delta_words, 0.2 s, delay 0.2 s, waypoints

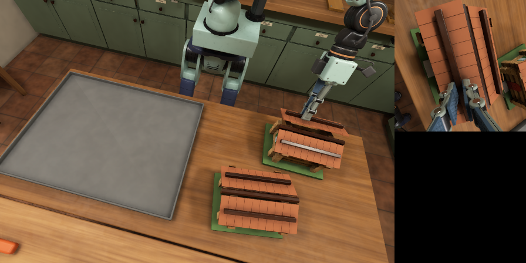R 401 504 372, -10 91 -40, -24 -41 -88, 11. Base. Camera 671, 7 87 49, 100 -8 0

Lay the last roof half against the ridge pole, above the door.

R left 2 down 6 cw 1 close 11
